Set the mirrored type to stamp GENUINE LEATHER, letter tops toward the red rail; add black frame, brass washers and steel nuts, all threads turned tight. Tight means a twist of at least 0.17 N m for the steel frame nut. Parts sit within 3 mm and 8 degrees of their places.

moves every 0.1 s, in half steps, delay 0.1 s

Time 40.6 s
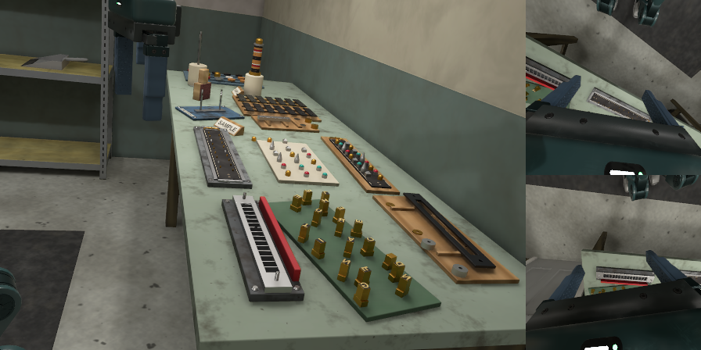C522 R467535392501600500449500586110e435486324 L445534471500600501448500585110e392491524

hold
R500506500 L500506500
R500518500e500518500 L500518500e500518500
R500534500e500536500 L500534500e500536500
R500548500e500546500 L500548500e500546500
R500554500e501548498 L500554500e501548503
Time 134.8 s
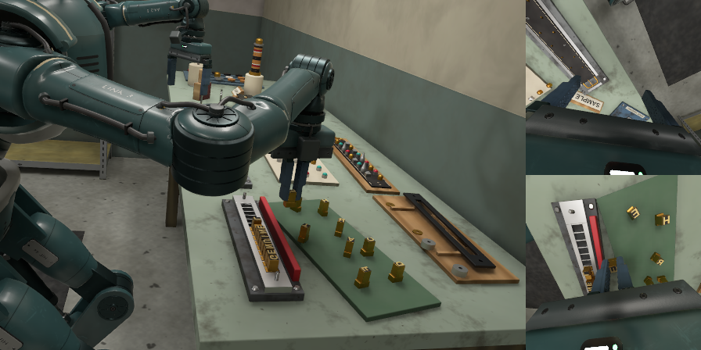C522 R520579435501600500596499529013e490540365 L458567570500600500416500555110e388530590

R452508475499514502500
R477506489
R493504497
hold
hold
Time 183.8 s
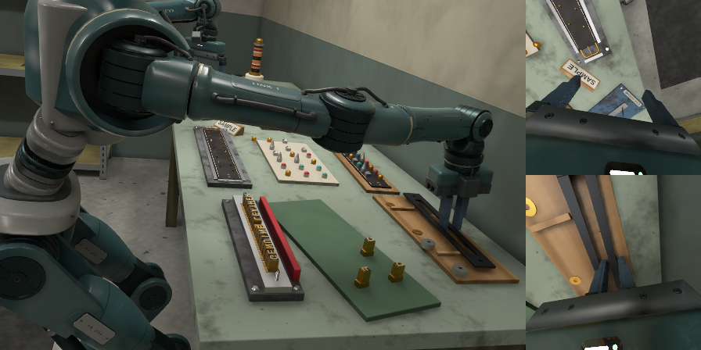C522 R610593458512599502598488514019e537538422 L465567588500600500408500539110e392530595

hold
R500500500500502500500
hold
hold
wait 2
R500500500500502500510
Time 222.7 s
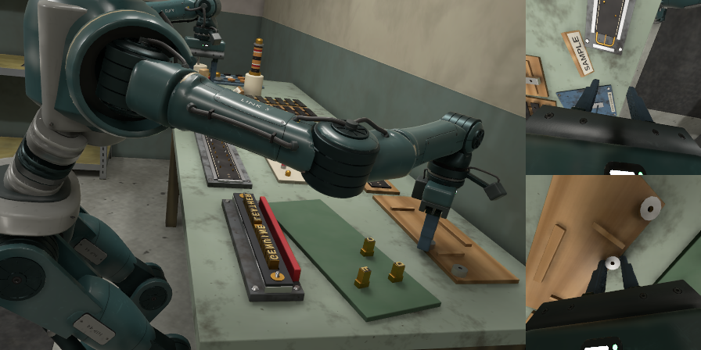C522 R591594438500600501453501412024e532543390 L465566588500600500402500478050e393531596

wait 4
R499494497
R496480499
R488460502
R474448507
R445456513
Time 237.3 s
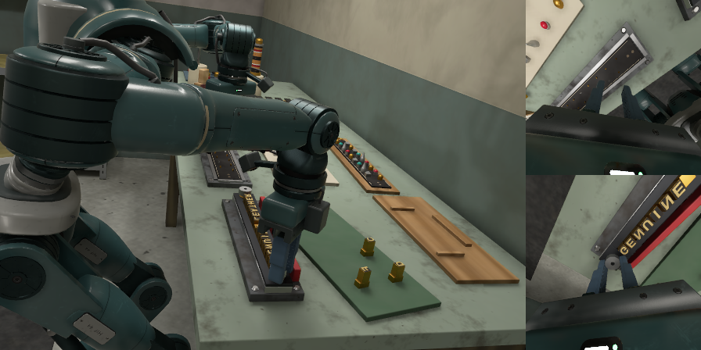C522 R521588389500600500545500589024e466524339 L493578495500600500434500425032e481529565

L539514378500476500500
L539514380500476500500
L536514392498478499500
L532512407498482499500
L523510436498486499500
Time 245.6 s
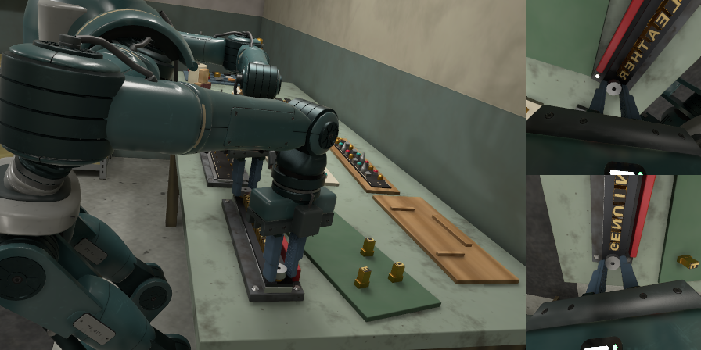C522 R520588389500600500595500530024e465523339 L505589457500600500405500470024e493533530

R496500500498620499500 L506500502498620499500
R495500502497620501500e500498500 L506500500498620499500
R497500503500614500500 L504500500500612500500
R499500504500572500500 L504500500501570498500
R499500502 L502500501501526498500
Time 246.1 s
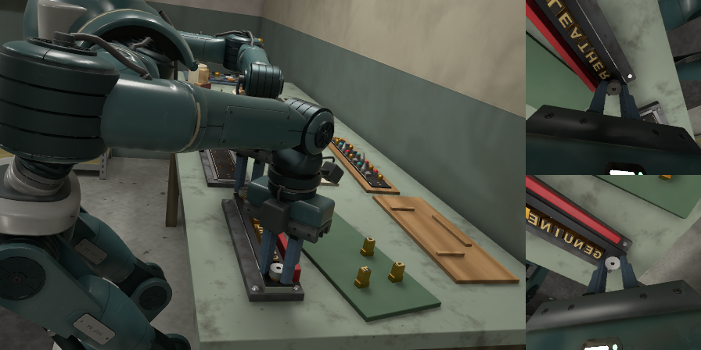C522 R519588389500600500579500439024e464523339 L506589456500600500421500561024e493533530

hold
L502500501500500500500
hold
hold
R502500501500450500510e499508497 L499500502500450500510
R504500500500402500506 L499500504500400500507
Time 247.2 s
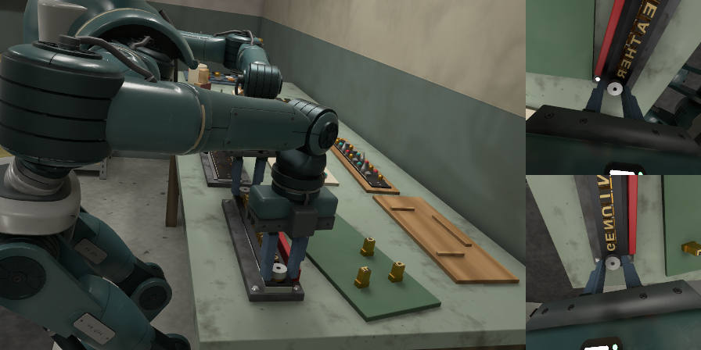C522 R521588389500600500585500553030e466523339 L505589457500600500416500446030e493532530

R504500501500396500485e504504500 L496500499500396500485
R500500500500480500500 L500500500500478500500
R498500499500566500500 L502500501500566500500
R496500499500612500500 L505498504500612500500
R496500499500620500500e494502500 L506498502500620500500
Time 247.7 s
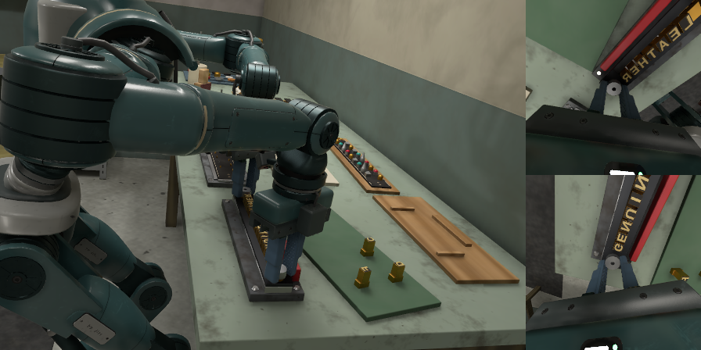C522 R520588389500600500586500550024e465523339 L505589456500600500414500449023e493532530

R496500500500620500500 L506498502500620500500
R496500500500622500500 L506498500498622499490
R495500502500620500500e496500500 L506498500498620499500
R497500503497604501510 L504498500500606500510
R499500502499520502506 L502498501500520500507
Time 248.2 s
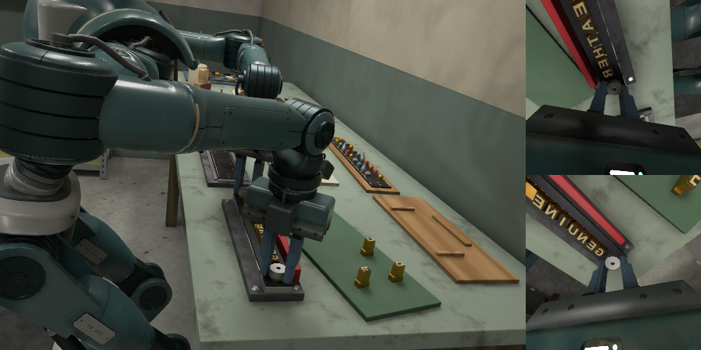C522 R519588389500600500586500449027e464523339 L506589457500600500414500551027e493532530

R503500499500432500500 L497500501500432500500
R505500498501388498500e500504500 L496502500500388500500e499508502
R504500500500382500500 L494500500500382500500
R504500500502380501500 L496500500500378500500
R504500501502380501500 L496500499500378500500
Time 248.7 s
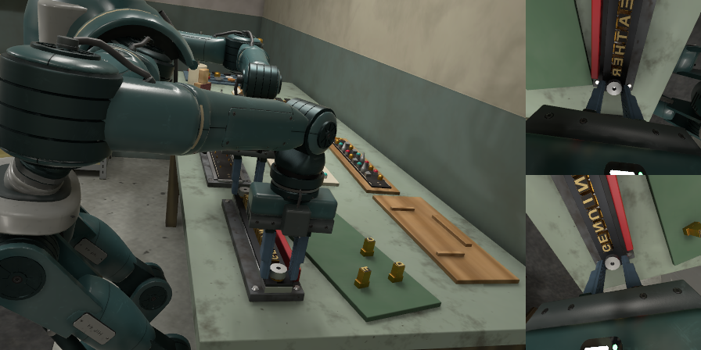C522 R520588389500600500594500534030e465523339 L506589457500600500406500466030e493533531

R506500502500380500500e505506498 L497500497502380501500
R503500503500396500485 L497500497502398501485
R500500500500478500500 L500500500500480500500
R497500497500568500500 L503500503498568499500
R496500499500612500500e492500499 L505500504500610500500
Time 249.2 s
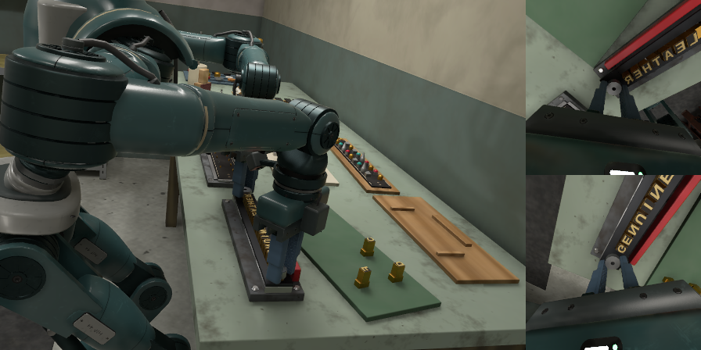C522 R521588389500600500573500569024e466523339 L505589456500600500427500431024e493533531

R496500499500620500500 L506500502500620500500
R496500500500622500500 L506500502500622500500
R496500500497622501500e500498500 L506500500498622499500
R495500502499620502500 L506500500498620499500
R497500503500604500510 L504500500498604499510
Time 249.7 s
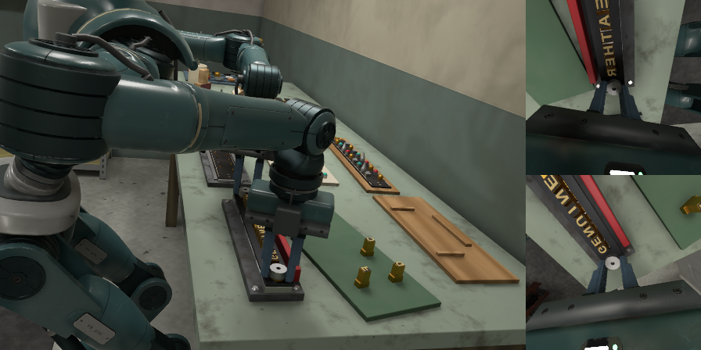C522 R519588389500600500594500465024e464523339 L506589457500600500406500535023e493532530

R499500502500522500506e500504500 L502500501500522500507
R503500499500432500500 L499500502500432500500
R505500498500388500500 L496500500500388500500
R504500500500378500500e504504500 L494500500500380500500
R506500502502380501500 L496500500502380501500
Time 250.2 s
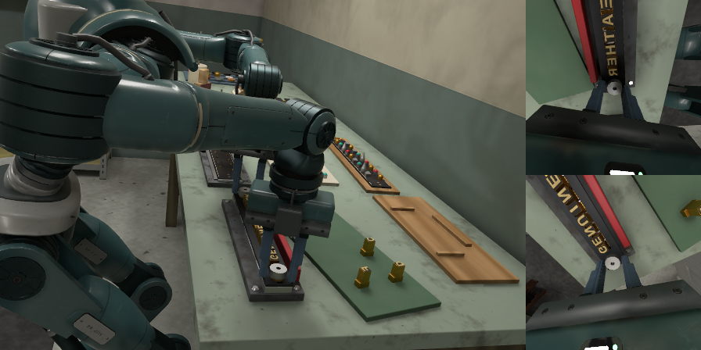C522 R520588389500600500599500512030e465523339 L506589457500600500401500489030e493532531

R506500500502378501500 L496500499502378501500e500504500
R504500501500380500500 L497500497502380501500
R503500503500396500485 L497500497500398500485
R500500500500478500500e502502501 L500500500500478500500
R497500497500568500500 L501500503500566500500
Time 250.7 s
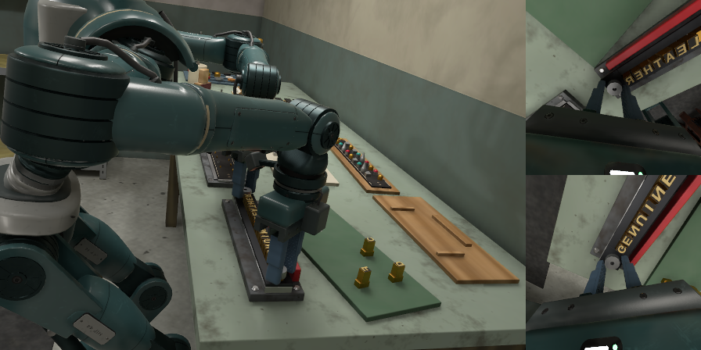C522 R521588389500600500559500581024e466523339 L505589456499600500441499419024e493533530

R496500499500612500500 L505500504501612498500
R496500499500622500500e494502500 L505500504500622500500
R496500500500622500500 L506500502500622500500
R495500502498620499500 L506500502498620499500
R495500502498620499500 L506500500498622499500
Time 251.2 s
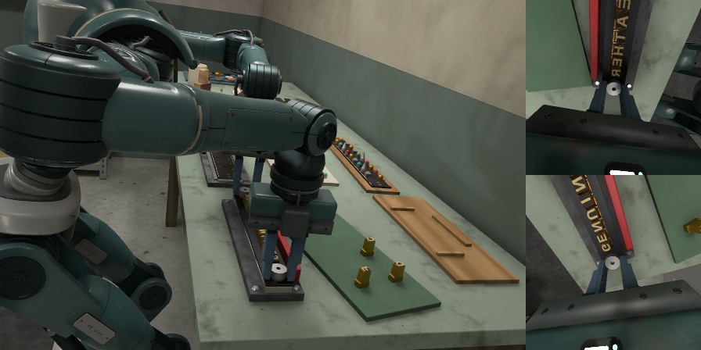C522 R520589389500600500599500486024e465523339 L506589457500600500401500513024e493532530

R497500503500612500500e496506499 L504500500500614500500
R497500501500572500500 L504500500500572500500
R499500502500528500490
hold
L502500501501500498500
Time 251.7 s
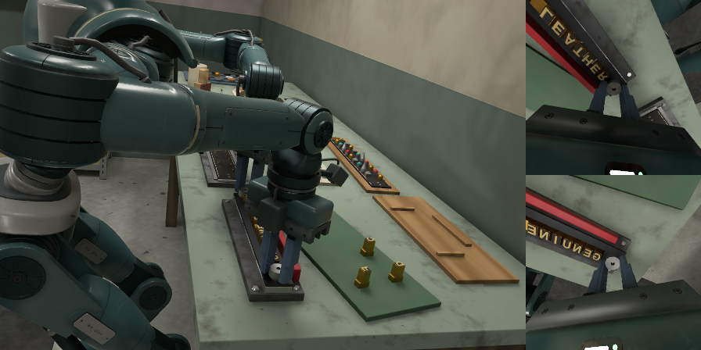C522 R519589389500600500578499437023e464524339 L506589456500600500422500563024e493532530

hold
hold
R503500499502450501510 L501500503500450500510
R503500499502400501508 L499500504500400500506
R505500498500380500500 L497500503500378500500e500508500
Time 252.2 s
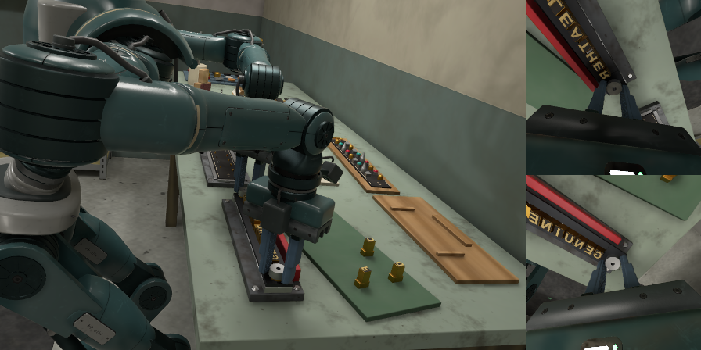C522 R520589389500600500595500468031e464523339 L506589457500600500406500533033e493532531

R504500500500380500500e506504500 L496500500503378499500
R504500500500380500500 L496500499502378501500
R506500500500380500500 L494500498500380500500
R506500502500380500500e508502501 L496500499500380500500
R503500503502396501484 L499500497500396500485
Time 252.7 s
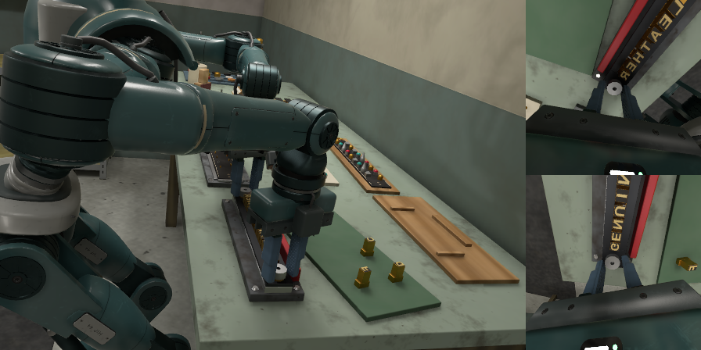C522 R521589389500600500570500571031e466523339 L505589457500600500430500429030e493534531

R500500500500478500500 L501500498500478500500
R497500497500568500500e497502501 L503498503501568498500
R496500499500612500500 L505500504500612500500
R496500499500620500500 L506500502500620500500
R496500500500620500500e494500500 L506500502498622499500
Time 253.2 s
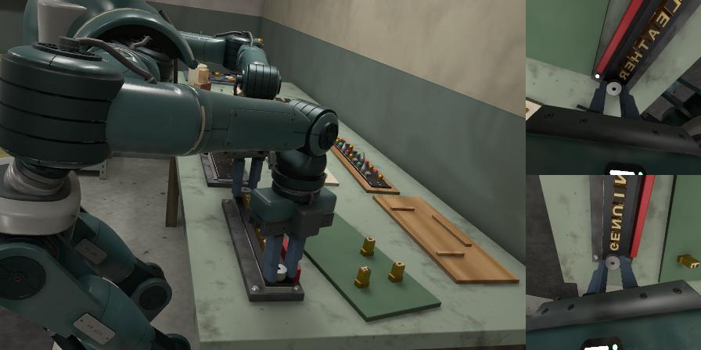C522 R520589389500600500595500530023e465523339 L505589457500600500405500469024e493533530

R495500502500620500500 L506498500498620499500
R495500502497620501500 L506498500500620500500
R497500503499604502510 L504498500500606500510
R499500502500522500508e502504501 L502498501500522500507
R503500499500432500500 L497500501500432500500
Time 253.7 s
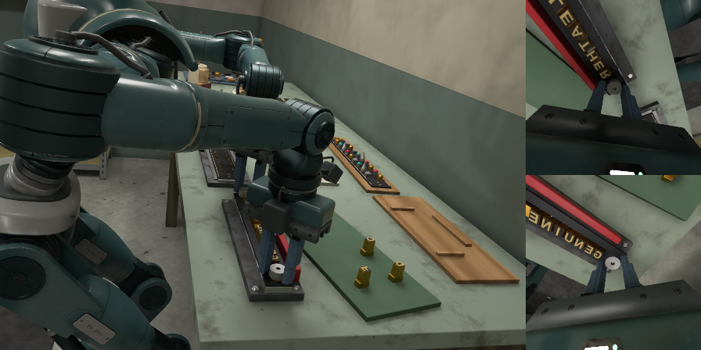C522 R519589389500600500587500451032e464523339 L506589457500600500413500549033e493533530

R504500500500388500500 L497500501501388498500
R504500500500382500500e503506499 L496500500501380498500
R504500500500378500500 L496500499500378500500
R506500500502380501500 L496500499500380500500
R506500502502378501500 L496500499502378501500
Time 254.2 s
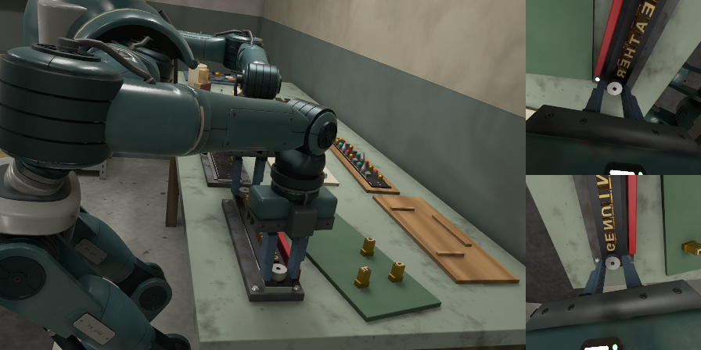C522 R521589389500600500585500553031e466523339 L505589457500600500415500447031e493532531

R503500503500396500484e506502500 L496500499502396501484
R500500500500478500500 L498500499500478500500
R499500497500568500500 L504500501498568499500
R497500497498612499500e496500500 L506500502498612499500
R496500499498618499500 L506500502500618500500
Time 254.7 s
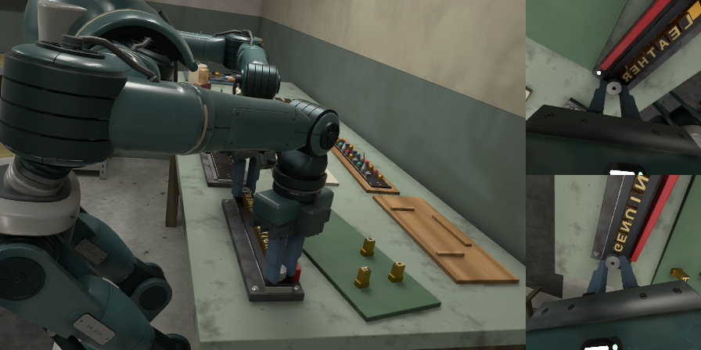C522 R520589389500600500586500551023e466523339 L505589457500600500414500449024e493532531

R496500500500622500500 L506500500500622500500
R496500500500622500500e496500500 L506500500498622499500
R495500502500620500500 L505500498498620499500
R497500503500604500510 L505500498500604500510
R499500502500522500507 L503500499500522500506
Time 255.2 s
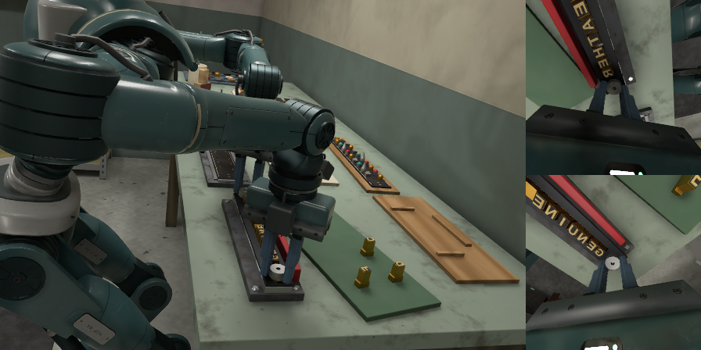C522 R519589389500600500586500449023e464523339 L506589457500600500414500551026e493532530

R503500499500432500500e501508498 L497500501500432500500
R505500498500388500500 L495500502500388500500e500506506
R504500500500380500500 L496502500500380500500
R504500500500380500500 L496500499500380500500
R504500501502380501500 L496498499500380500500
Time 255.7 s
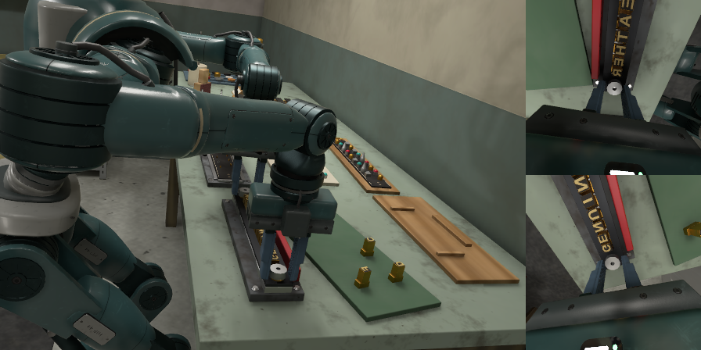C522 R520589389500600500594500533030e465524339 L506589457500600500406500467030e493533531

R506500502502378501500 L496500499502378501500
R504500501500394500485 L496500499502394501485
R500500500500478500500 L498500499500478500500
R496500499500568500500e497502501 L504500501500568500500
R496500499500612500500 L506500502500612500500
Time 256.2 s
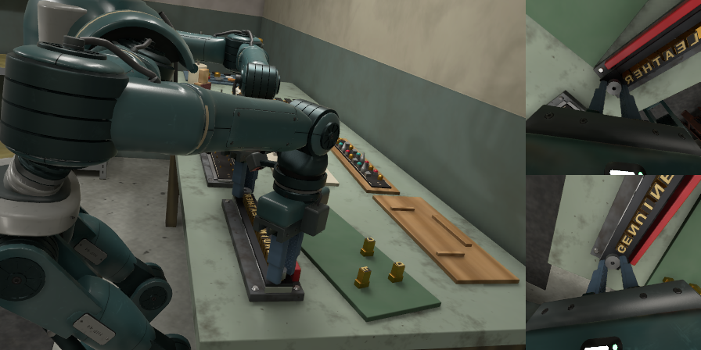C522 R521589389500600500573500568023e466523339 L505589456499600500427500431024e493533530

R496500499500620500500 L506500502498620499500
R496500500498622499500e494502498 L506500500498622499500
R496500500498622499500 L506500500498622499500
R495500502500620500500 L504500500498622499500
R497500503500614500490 L505500498498614499500
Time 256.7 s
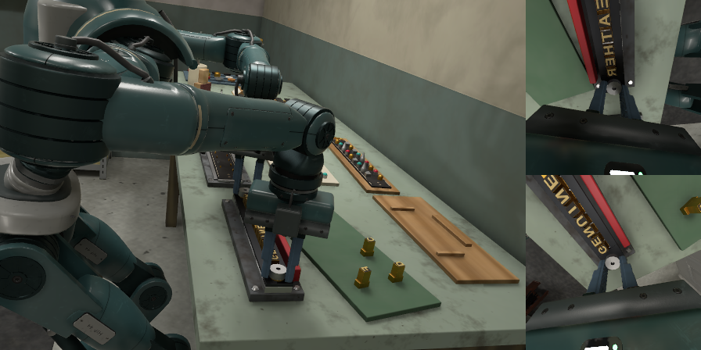C522 R519589389500600500594500466023e464523339 L506589457500600500406500535024e493532531

R497500503500572500500 L503500499500572500500
R499500502500528500500 L503500499500528500500
hold
hold
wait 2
R502500501500450500510e499510497 L499500502500450500510
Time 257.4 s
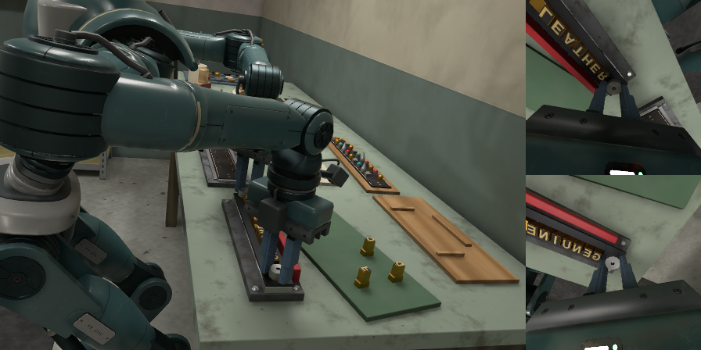C522 R519589389500600500578500437023e464522339 L506589456500600500422500563024e493532530

R504500500502400501507 L497500501500400500506e500508500
R505500498500380500500 L496500500502380501500
R505500498500378500500 L496500500502378501500
R504500500500380500500e503504499 L496500500501380498500
R506500502502380501500 L496500499501380498500
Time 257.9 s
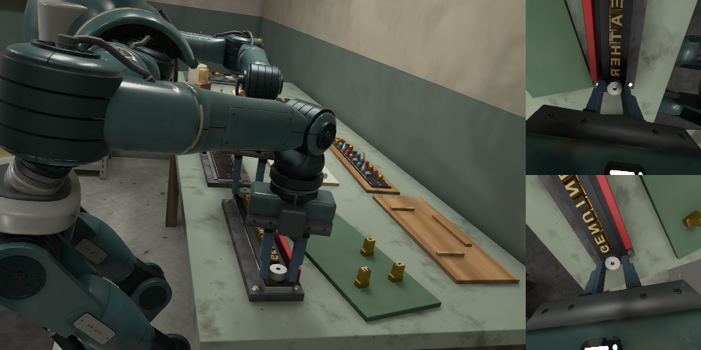C522 R520589389500600500597500523030e465523339 L506589457500600500403500477030e493533531

R506500502502380501500 L497500497500380500500
R504500501500394500485 L497500497500394500485
R500500500500478500500 L498500499500478500500
R496500499500568500500e496504500 L503500503500568500500
R496500499500610500500 L505500504500610500500
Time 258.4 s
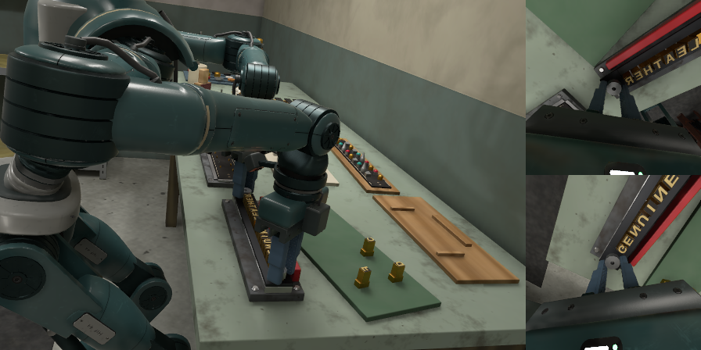C522 R521589389500600500566500575023e466523339 L505589456500600500434500425024e493533530

R496500499498618499500 L505500504500618500500
R496500500498620499500e497498501 L506500502500620500500
R495500502500620500500 L506500502500620500500
R495500502500620500500 L506500500500620500500
R497500503500606500510e496502499 L504500500500606500510
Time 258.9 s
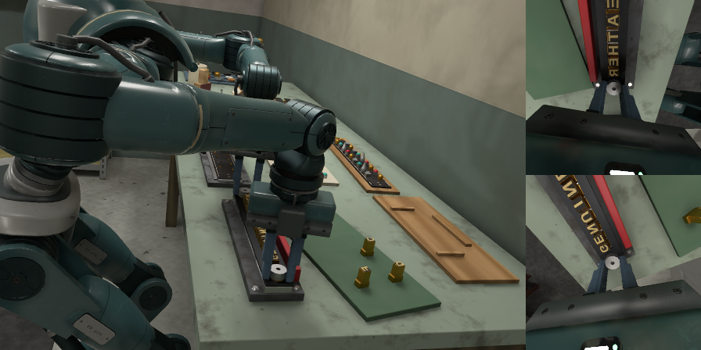C522 R520589389500600500597500476023e464522339 L506589457500600500403500524024e493533530

R499500502500522500507 L502500501500522500506
R504500501500432500500 L497500501500432500500
R504500500500390500500 L496500500500388500500
R505500498500380500500e503506499 L496500500500380500500
R504500500500380500500 L496500500500380500500
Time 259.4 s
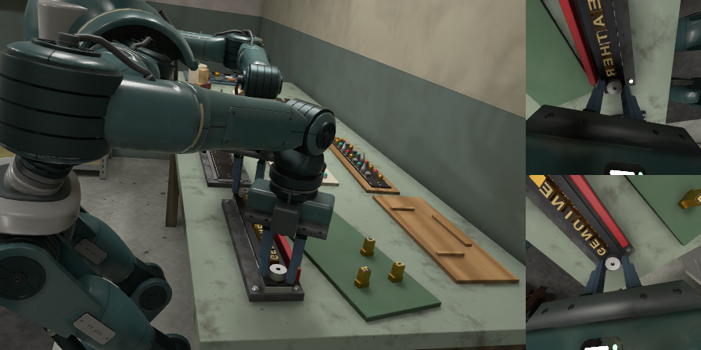C522 R520589389500600500600500500030e465523339 L506589457500600500400500499030e493532531

R506500502502378501500 L496500499500380500500
R506500502502378501500 L496500499500378500500e500508500
R504500501500396500485 L497500497500396500485
R500500500500480500500 L500500500500480500500
R498500499500568500500e493504497 L502500501500568500500
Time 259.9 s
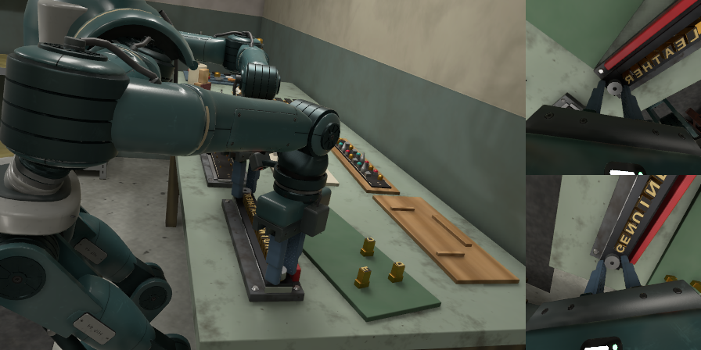C522 R521589389500600500555500584024e466523339 L505589456500600500445500416025e493533530

R496500499500612500500 L505500504500610500500
R496500499498622499500 L506500502500622500500
R496500499498620499500e497498501 L506500502500620500500
R496500500500620500500 L506500500498620499500
R495500502500620500500 L506500500498620499500
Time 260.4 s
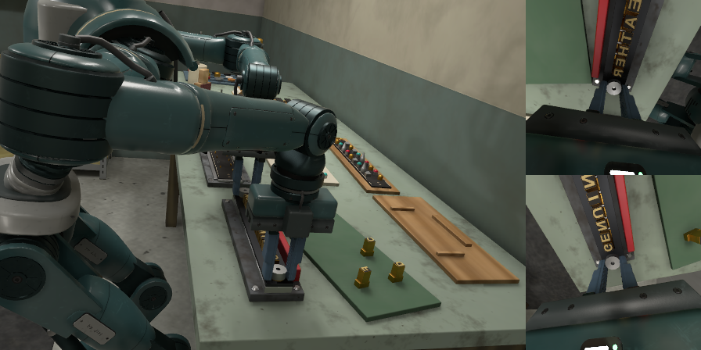C522 R520589389500600500600500497023e465523339 L506589457500600500400500502024e493533531

R497500503500604500510e496504499 L504500500500604500510
R499500502500522500507 L502500501500524500506
R503500499500432500500 L499500502500432500500
R505500498500388500500 L496500500500388500500
R504500500500380500500e503504499 L496500500502380501500
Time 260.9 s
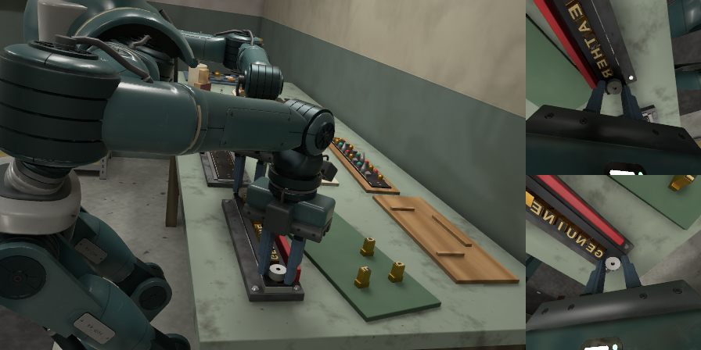C522 R520589389500600500598500479030e465523339 L506589457500600500402500521030e493532531

R504500500500380500500 L496500500502380501500
R506500502502378501500 L496500499500378500500
R506498502502378501500 L495498496501378498500
R504500501500396500485e506506500 L497500497500396500485
R500500500500478500500 L498500499500478500500
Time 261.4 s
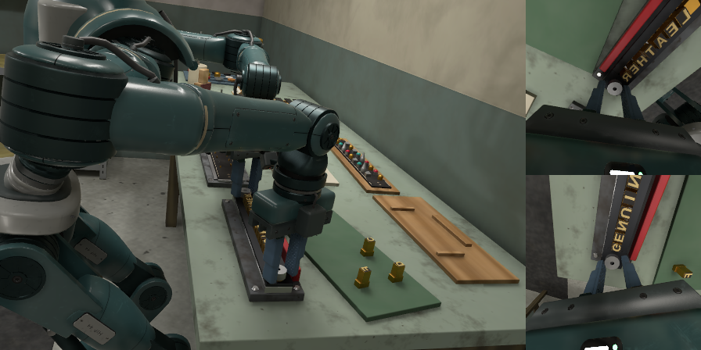C522 R521589389500600500563500578030e466524339 L505589456500600500437500422030e493532530

R496500499500568500500 L501500503500568500500
R496500499500612500500 L502500505500612500500
R494500498498622499500e494500500 L505500504500622500500
R496500500498622499500 L505500504500622500500
R495500502500620500500 L506500502500620500500
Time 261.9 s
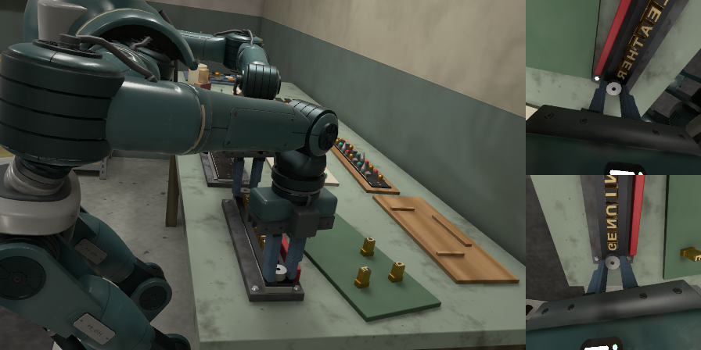C522 R520589389500600500598500520023e465523339 L506589456500600500402500480024e493532531

R495500502500622500500e496500500 L506500502500622500500
R497500503500612500490 L506500500500614500500
R499500504500570500500 L504500501500570500500
R499500502500528500500 L504500501500528500500
hold
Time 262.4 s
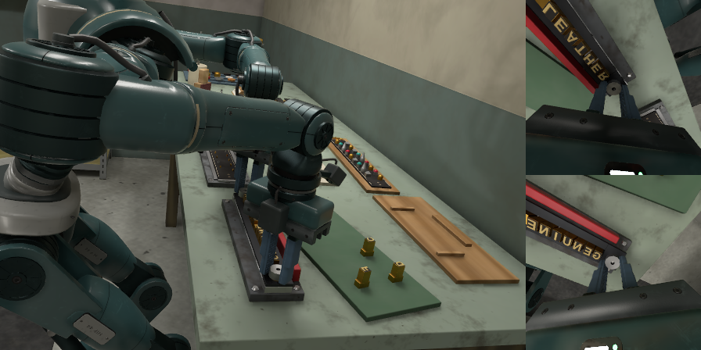C522 R519589389500600500578500438023e464523339 L506589456500600500421500562024e493532530

hold
hold
hold
R502500501500450500510 L501500503501450498510
R504500500500400500508e503502499 L499500504501400498506
R506500500500380500500 L497500503502380501500e500508500
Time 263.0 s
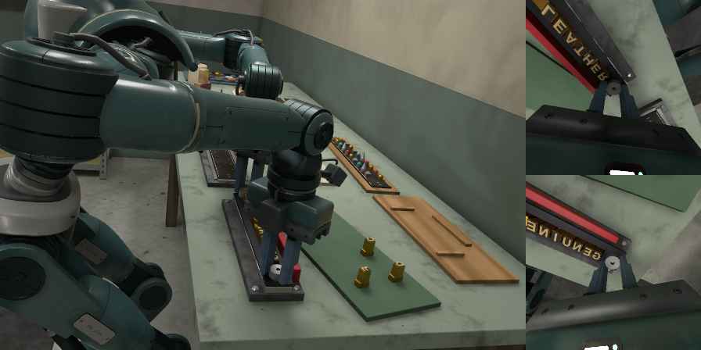C522 R519589389500600500591500458029e465523339 L506589457500600500409500542030e493532531

R505500498500380500500 L496500500502380501500
R504500500500378500500 L496500499500378500500
R504500501502382501500e504506500 L496500499500380500500
R506500502502380501500 L496500499500380500500
R506500502500396500484 L497500497500396500485
